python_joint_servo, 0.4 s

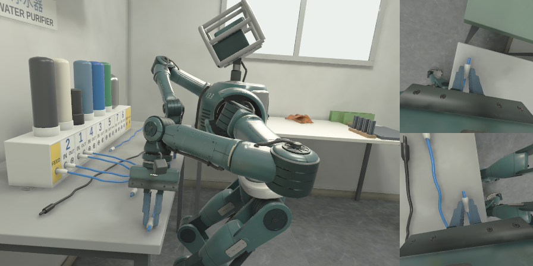R joints 117 4 -111 124 -70 75 19, 254 -35 20, 0 -27 -96, -100 -1 0, 12. L joints 111 107 -110 139 -107 101 -59, 253 438 21, 3 26 -97, 100 -1 3, 12. Torso joints 256. Base. Camera 163 981 363, -2 -97 -23, -100 0 7
right.servo_j([2.038, 0.070, -1.936, 2.165, -1.230, 1.313, 0.326])
right.gripper.move(0.012)
left.servo_j([1.945, 1.867, -1.923, 2.427, -1.875, 1.767, -1.030])
left.gripper.move(0.012)
torso.move(0.256)
base.move(0.000, 0.000, 0.000)

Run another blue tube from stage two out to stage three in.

right.servo_j([2.130, 0.175, -1.792, 2.120, -1.138, 1.479, 0.024])
right.gripper.move(0.000)
left.servo_j([2.027, 1.710, -1.743, 2.414, -1.655, 1.893, -1.117])
left.gripper.move(0.000)
